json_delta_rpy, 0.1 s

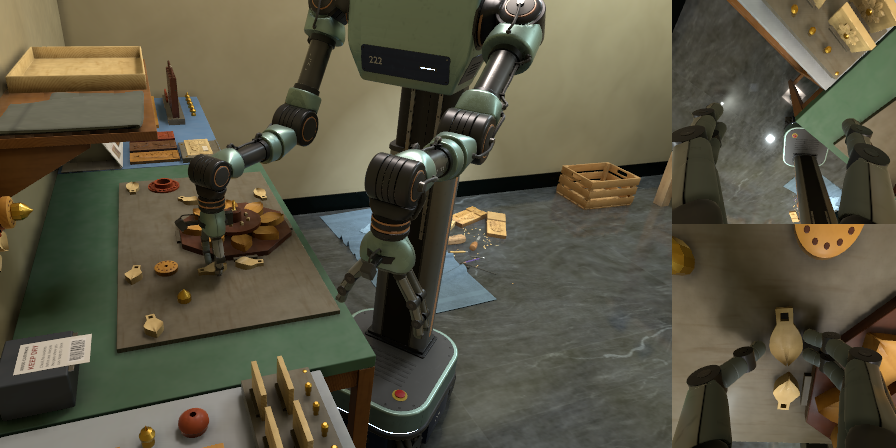R 530 -254 34, 0 0 -100, -56 -83 0, 41, tips 0 -29 145, 12 29 146, -12 29 146. L 656 237 190, 0 0 -100, 0 -100 0, 126, tips 0 75 145, 12 -74 147, -12 -74 147. Base. Camera 1312 516 720, -77 -44 -47, -52 85 5

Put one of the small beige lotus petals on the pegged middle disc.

{"right": {"position": {"x": 0.3, "y": 0.4, "z": -1.3}, "grip": 0.34}}
